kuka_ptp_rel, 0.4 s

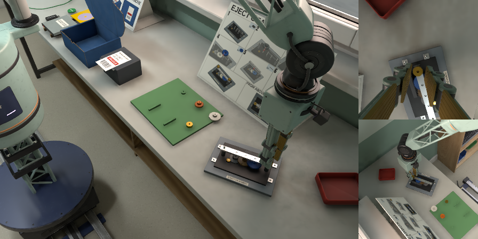R joints -33 59 75 0 46 32, 824 514 88, 0 0 -100, 2 -100 0, 29. Torso joints 159. Camera 1051 0 757, -53 44 -72, 64 77 0

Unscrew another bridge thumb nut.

PTP_REL {A1 0.08, A2 0.33, A3 0.46, A4 0.22, A5 -1.13, A6 -0.04}
